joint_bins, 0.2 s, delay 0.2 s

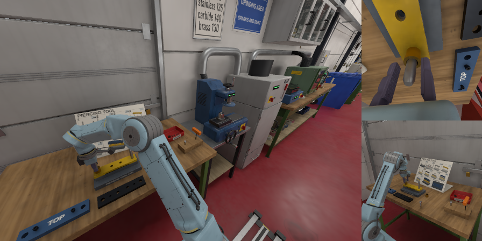R joints -8 39 31 78 -43 80 -72, 584 252 99, 1 0 -100, -100 1 -1, 37. Torso joints 450. Base. Camera 16 134 585, 73 -49 -48, -56 -83 0

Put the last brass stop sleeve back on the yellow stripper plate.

139 118 128 128 129 138 112 142 128 128 128 128
